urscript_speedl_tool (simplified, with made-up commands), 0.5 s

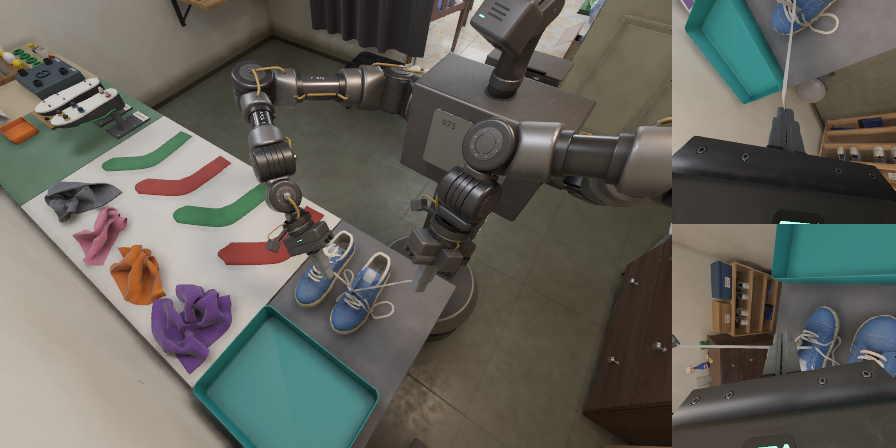R -49 678 321, 44 69 -58, -78 61 13, 0. L 138 580 247, -27 89 -36, 93 33 13, 0. Base. Camera 920, -4 83 56, 100 4 0

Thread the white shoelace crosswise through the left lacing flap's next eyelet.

right: speedl(in_tool([0.014, -0.008, -0.025, 0.08, 0.01, -0.45]), a=5)
right: rq_move(255)
left: speedl(in_tool([-0.155, 0.016, -0.176, 0.23, -0.28, 0.10]), a=5)
left: rq_move(255)
set_base([0.000, 0.000, 0.000])
